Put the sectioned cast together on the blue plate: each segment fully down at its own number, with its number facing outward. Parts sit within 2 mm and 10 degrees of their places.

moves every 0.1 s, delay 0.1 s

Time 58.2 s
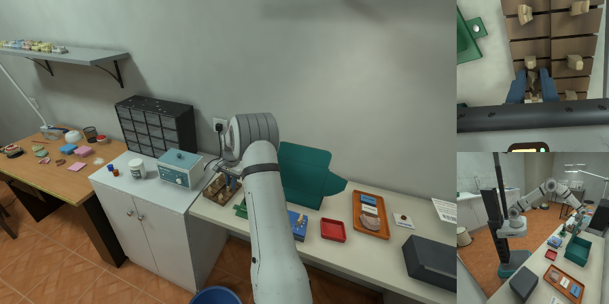C535 R504670426500600499417501556021e515561349

R500500500500500500495
hold
hold
R501499500
R501493500
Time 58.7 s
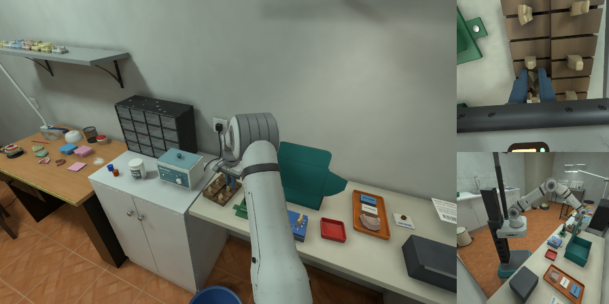C535 R503670426500600499417501556015e515561349

R500484500
R500473499500500500505
R500463499
R503453497500502500500
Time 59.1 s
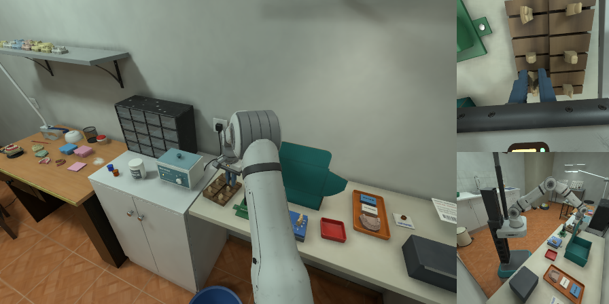C535 R504664426500600499417501556015e515558347

R507447493500505500500
R517447484500509500500
R526453475500511500500
R533462467500512500500
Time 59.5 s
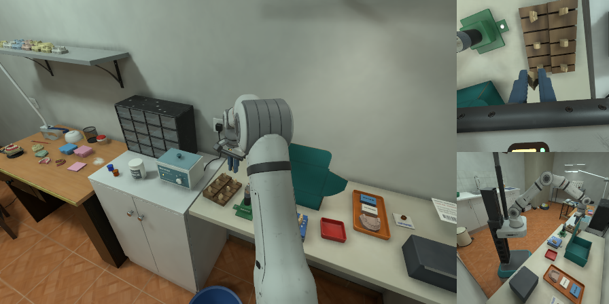C535 R507642422500600499422501562015e518548338

R538471462499513499500
R541481459499513499500
R543489458499513500500
R544495457500513500500
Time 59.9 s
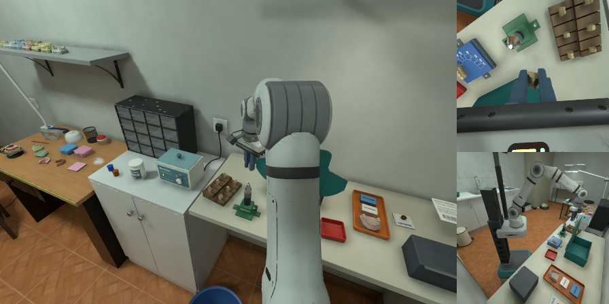C535 R523629407500600499435501576015e525535321

R544501458500513500500
R544509458499512499500
R543516459499512499500
R539525462500513500500
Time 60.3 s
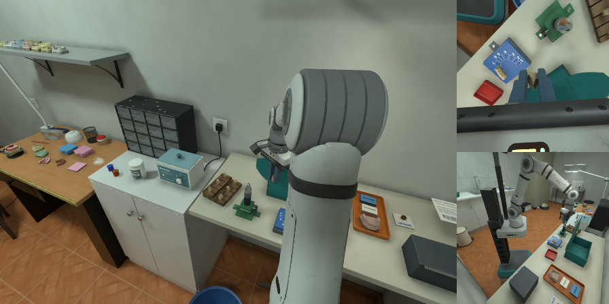C535 R542629388500600499450501587015e531529307

R535533466500513500500
R527542475500511499500
R518546484500508499500
R508543492500504499500
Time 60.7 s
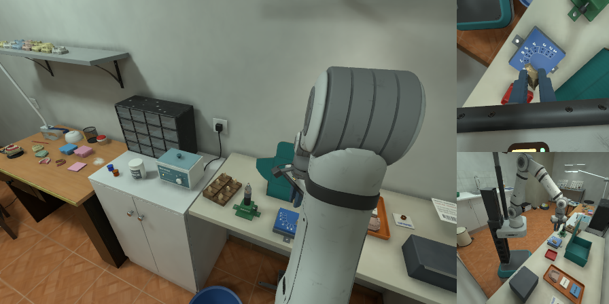C535 R557643374500600499467500595015e536528304

R503536497500502500500
R500527499
R500519500500500500500
R499511500
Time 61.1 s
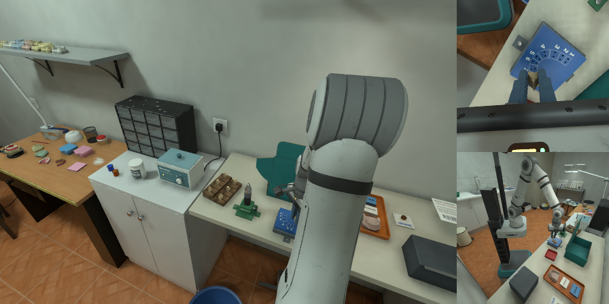C535 R559659371500600499472501596015e540532313

R500505500
R500501500
hold
hold
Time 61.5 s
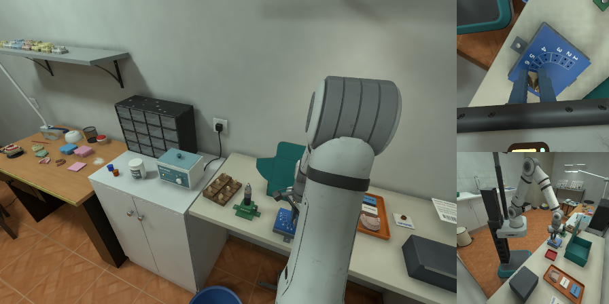C535 R559663372500600499471501596015e541533315

R501501500
R501502500
R501504500
R500505500
hold
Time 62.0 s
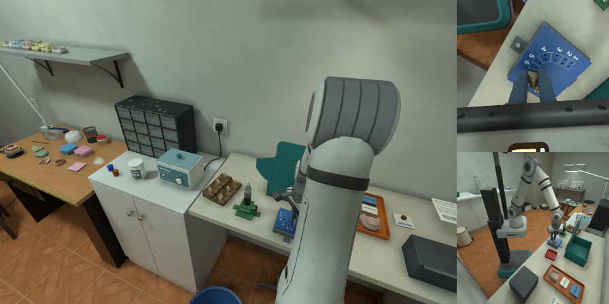C535 R560664372500600499471501596015e541534316

R500501500
hold
hold
R501502500
R501504500
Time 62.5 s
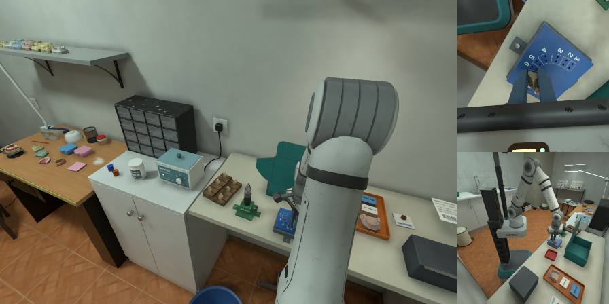C535 R560665372500600499471501596015e541534316

R500505500
R500504500
R500502500
R500502500
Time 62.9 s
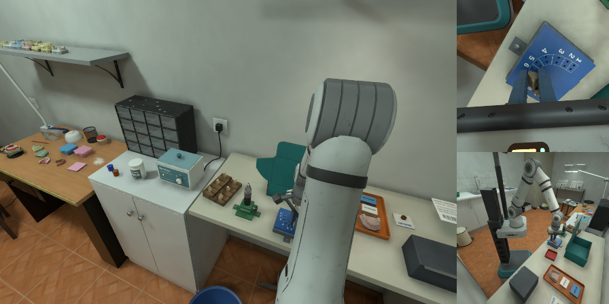C535 R560666372500600499471501596015e542535318

hold
hold
R500502500500500500511
hold
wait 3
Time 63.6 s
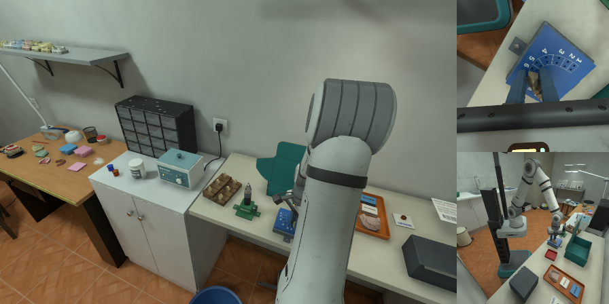C535 R560667372500600499471501596024e542535318

hold
R500494500
R500482500
R496469500500499500500
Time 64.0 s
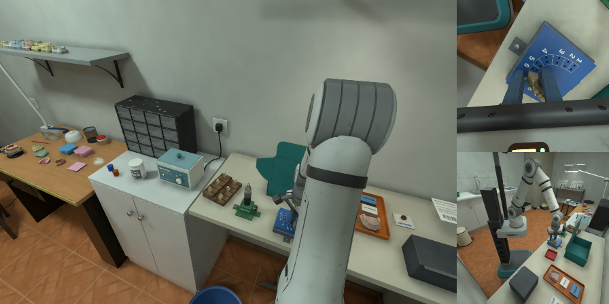C535 R560666371500600499471501596026e542534317

R489460498500498500500
R475461498500496500500
R458468499499492500500
R445477502499488500500
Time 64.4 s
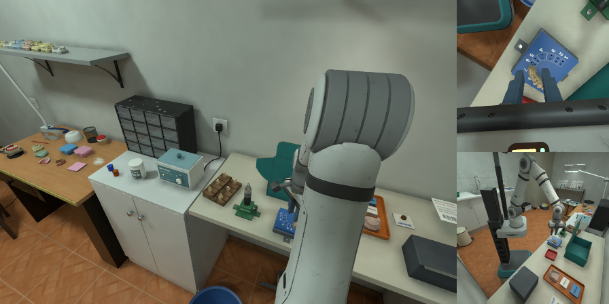C535 R554651371500600500468500595026e536529306

R441483506500487500500
R440488511500487501500
R441492517500488501500
R442496523499488501500
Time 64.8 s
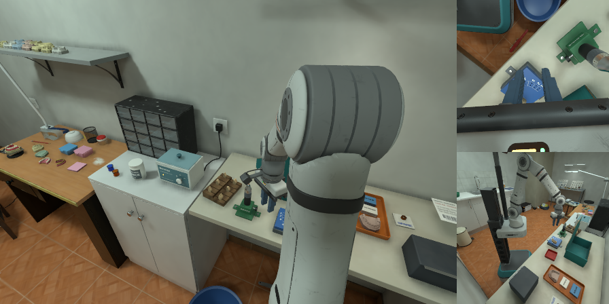C535 R530642374501600499452501588026e527526301

R444499528500487501500
R446502532500487501500
R449504537500487501500
R453508541500487500500
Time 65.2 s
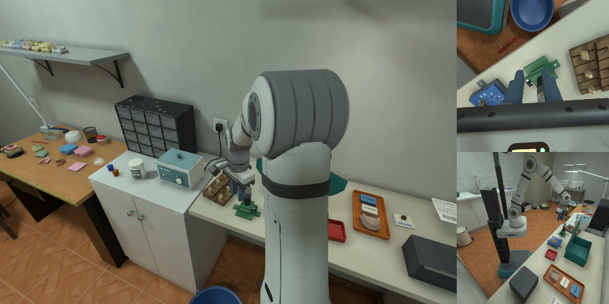C535 R506641385501600499436501577026e519530310

R457511545500488500500
R462515545500488501500
R469519544500489501500
R477523537501491501500
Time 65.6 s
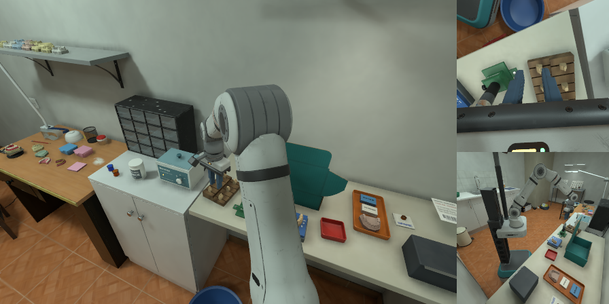C535 R487645403501600498423502564026e510540327

R486526527501494501500
R494525516
R498521507
R500514501
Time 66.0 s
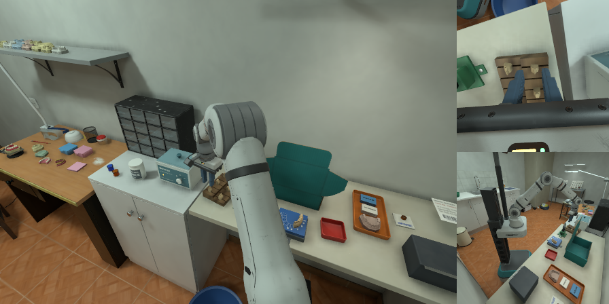C535 R480655415500600498417501556026e505551339

hold
hold
hold
R500500500
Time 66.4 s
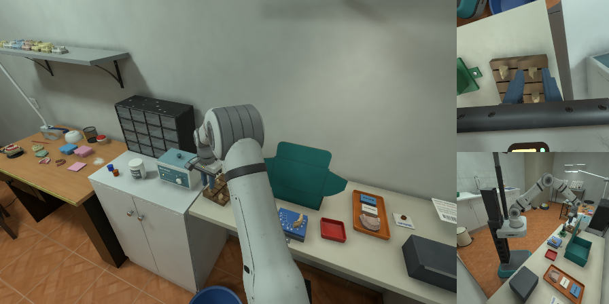C535 R480659415500600499417501556026e504553340

R500501500
R500509500
R500516500
R500518500
R500514499
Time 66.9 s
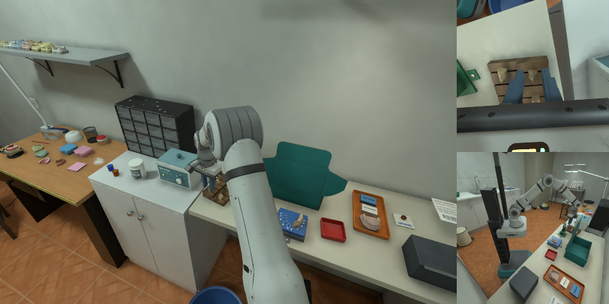C535 R480663415500600499417501556026e504554341

R501509499
hold
R500501500
hold
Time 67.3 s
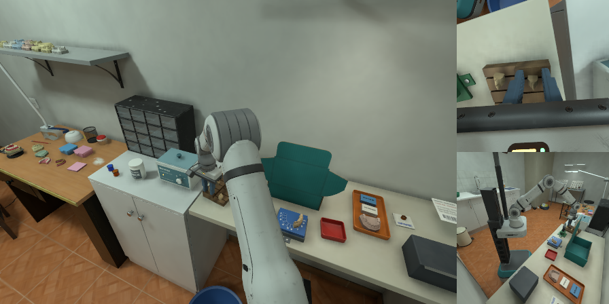C535 R480667415500600499417501556026e504556343

hold
hold
R500500500500500500495
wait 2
R500499500500500500495
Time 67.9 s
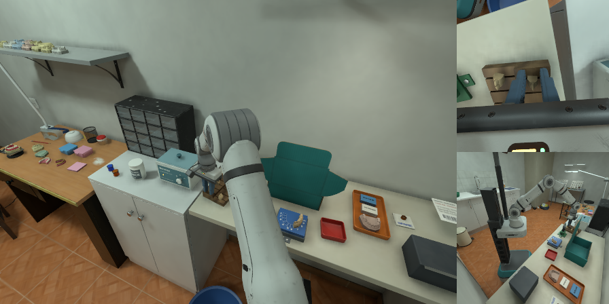C535 R480667415500600499417501556021e504556343

hold
R500500500500500500495
hold
hold
R501496499
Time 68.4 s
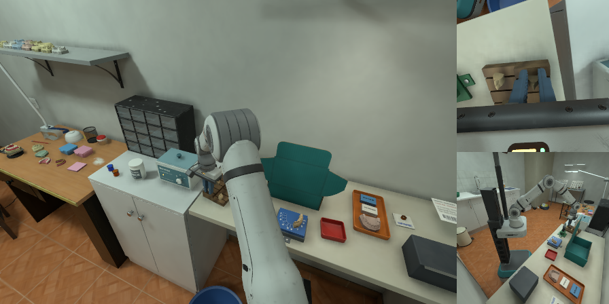C535 R480667415500600499417501556015e504556343

R501489499500500500496
R500478500500500500505
R500466500
R505463489500504500500
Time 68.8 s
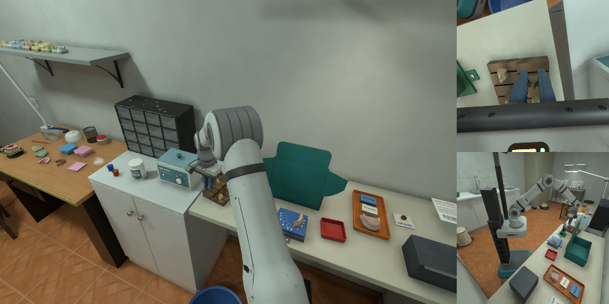C535 R480660415500600499417501556014e504554341

R515466470500511500500
R525474456500518500500
R533481451500523499500
R539489452499525499500
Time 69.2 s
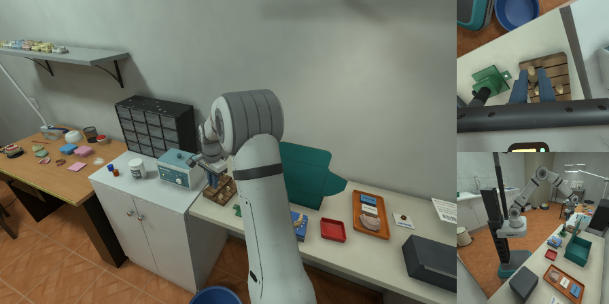C535 R488647402500600500430500572014e509542329

R544493455499526500500
R549495459499527500500
R553497464500527500500
R556500470500526499500
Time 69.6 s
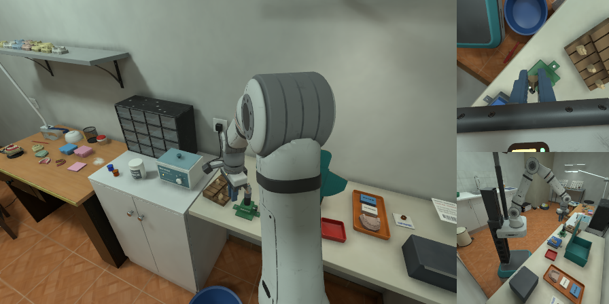C535 R507644383499600499463501593014e519531312

R559502475499526499500
R561504481499526499500
R562506487500526499500
R561509493500525499500
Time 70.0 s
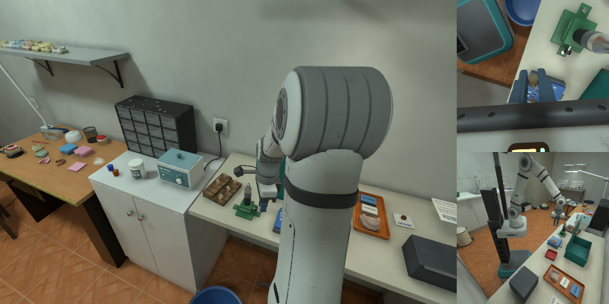C535 R533645373499600499501501600014e527527303

R558514499500522499500
R546521503500515499500
R526529503500507499500
R510530503500502499500
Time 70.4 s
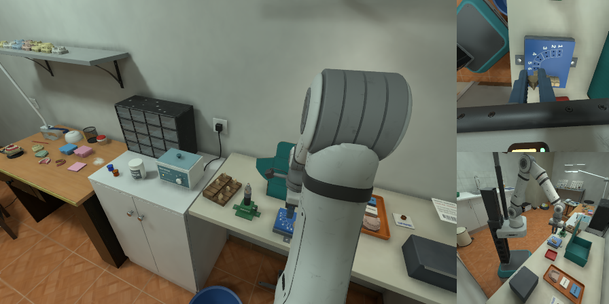C535 R554653372499600499529501596014e536529307

R502525502
R500516501
R500508500
R500503500
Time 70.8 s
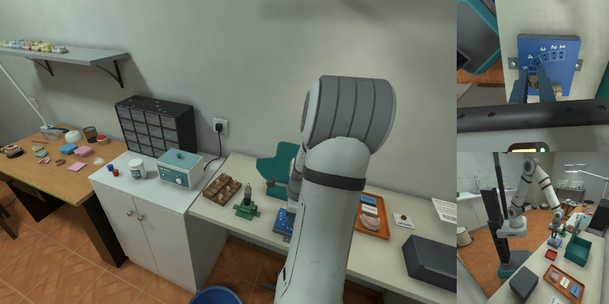C535 R555662373500600499530501595014e539533315

hold
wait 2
R501501499
R501502499
R501504500
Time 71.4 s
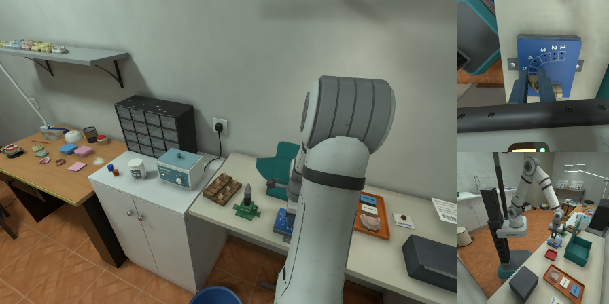C535 R556663373500600499530501595014e539533315

R501505500
hold
R500501500
hold
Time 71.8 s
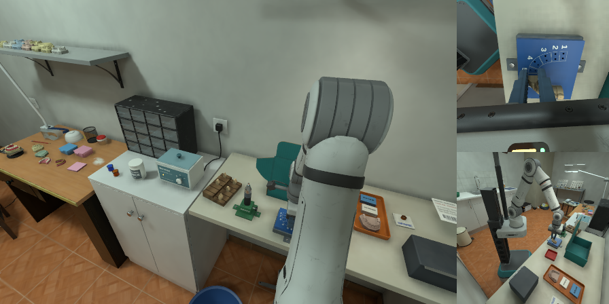C535 R556664372500600499530501595014e540534316

hold
R500502500
R500504500
R500505500
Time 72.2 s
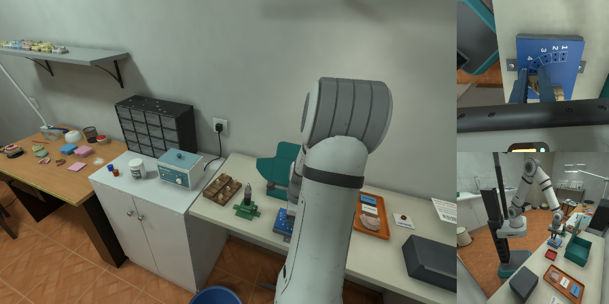C535 R556665373500600499530501595014e540534317

R500504500
hold
hold
R500502500500500500512
hold
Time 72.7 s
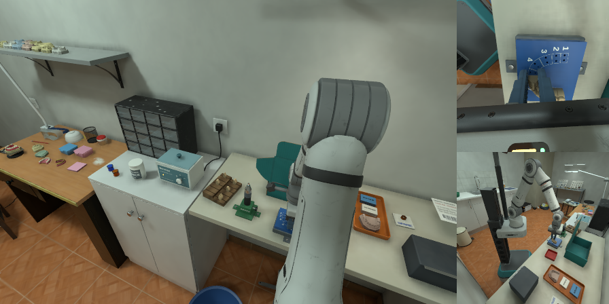C535 R556666373500600499530501595014e540535318

hold
R500500500
R500493500
R500481500
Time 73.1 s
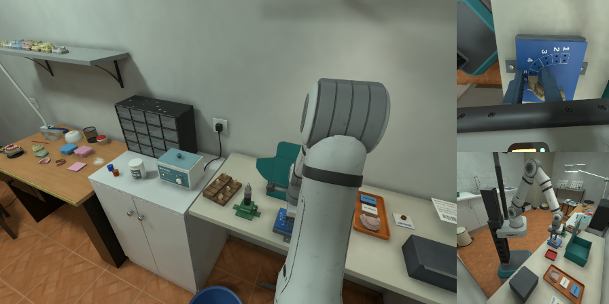C535 R556667372500600499530501595026e540535318

R492470499500499500500
R479465497500496500500
R462470496500491500500
R447479498500484500500
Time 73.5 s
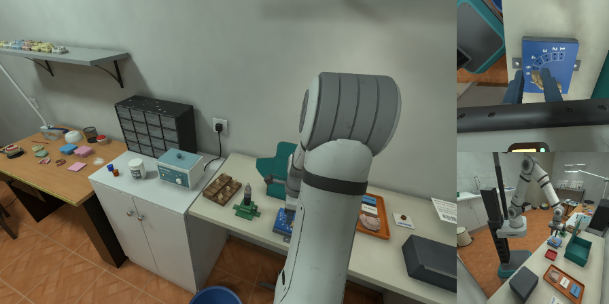C535 R552655372500600499527501596026e536530310

R438487503499479500500
R435491509499477501500
R437493517500476501500
R440495525500476501500
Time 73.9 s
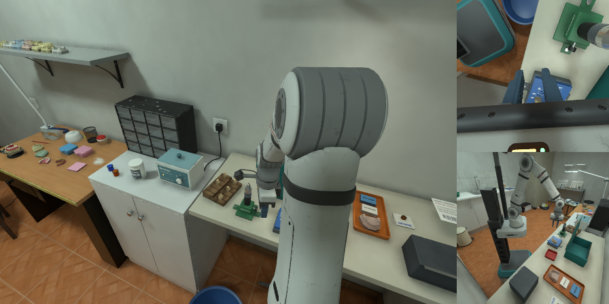C535 R527648373500600499499501600026e527528305

R444498534500477501500
R451500543500477501500
R460501552500476501500
R469503558500476500500
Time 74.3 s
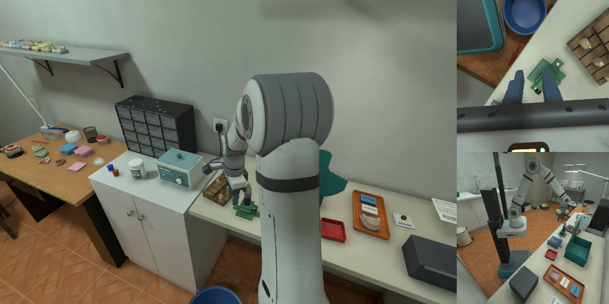C535 R503647387500600499465501594026e518532315

R479505562500477500500
R489507565500477501500
R498509565500478501500
R504511562500479500500
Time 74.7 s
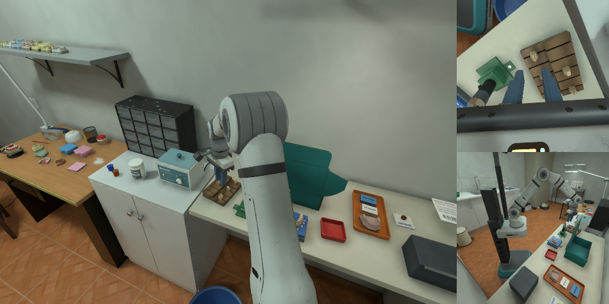C535 R493648413501600498435502576026e512546334

R506513553501483500500
R508516542501489500500
R508518527501494500500
R505519512
